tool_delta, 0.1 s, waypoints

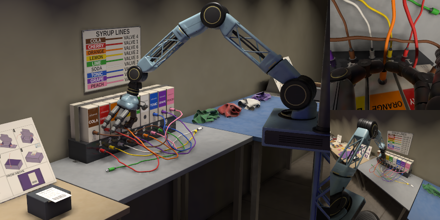R -206 638 2201, -26 96 -7, -57 -21 -79, 0, tips 0 -14 158, 30 109 169, 0 9 161, -30 109 169. Base. Camera 781, 0 24 97, 100 0 0

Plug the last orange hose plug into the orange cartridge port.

R498500500500500500500t500504498i500502498m500494497r500504497 B501500500
